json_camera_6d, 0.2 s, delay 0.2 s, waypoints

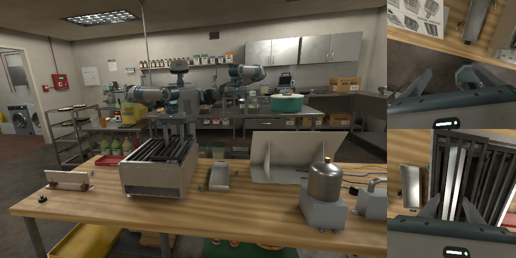R -99 77 989, 5 96 27, -98 0 20, 70. L 263 -97 1180, 6 96 28, -98 11 -17, 128. Base. Camera 553, -6 -96 -27
{"right": {"position": [-0.099, 0.077, 0.989], "rotation": [-0.195, 0.273, -0.942, -0.979, -0.005, 0.202], "gripper": 0.070}, "left": {"position": [0.263, -0.097, 1.180], "rotation": [0.197, 0.260, -0.945, -0.979, 0.109, -0.174], "gripper": 0.128}, "base": [0.000, 0.000, 0.000]}

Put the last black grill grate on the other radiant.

{"right": {"position": [-0.100, 0.092, 0.993], "rotation": [-0.195, 0.277, -0.941, -0.979, -0.002, 0.202], "gripper": 0.060}, "left": {"position": [0.264, -0.097, 1.180], "rotation": [0.197, 0.261, -0.945, -0.979, 0.107, -0.174], "gripper": 0.128}, "base": [-0.001, -0.001, 0.000]}
